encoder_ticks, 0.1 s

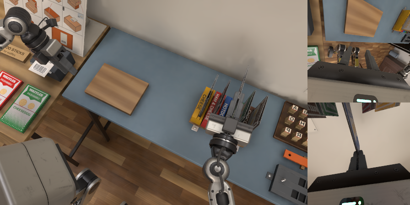R joints 102 59 -95 105 1 -29 -93, 629 -215 281, 95 29 10, -28 95 -13, 4. L joints 97 70 -68 99 119 -95 50, 417 279 181, 10 -49 -87, 19 -85 50, 40. Torso joints 194. Base. Camera 254 -224 906, 32 26 -91, 63 -77 0
3208,2721,965,3242,2059,1722,985,4,3147,2846,1270,3176,3399,965,2614,40,194,0,0,2048

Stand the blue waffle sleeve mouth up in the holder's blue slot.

3183,2700,956,3233,2108,1665,1010,0,3147,2846,1270,3176,3399,965,2614,40,194,0,0,2048
